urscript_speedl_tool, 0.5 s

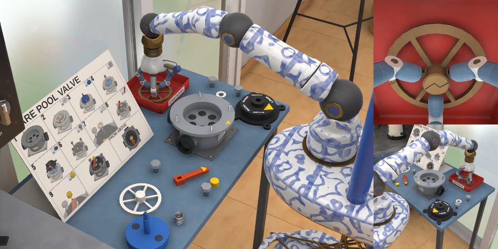R -109 1180 1580, 0 100 0, -87 0 -49, 35, tips 0 -25 132, 22 13 133, -22 13 132. Base. Camera 1195, 0 64 76, 100 0 0

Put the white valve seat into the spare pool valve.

speedl(in_tool([0.012, -0.001, -0.078, 0.00, 0.00, 0.00]), a=5)
rq_move(188)
set_thumb([0.000, -0.002, 0.000])
set_index([0.002, 0.002, 0.000])
set_middle([-0.002, 0.002, 0.000])
set_base([0.000, 0.000, 0.000])
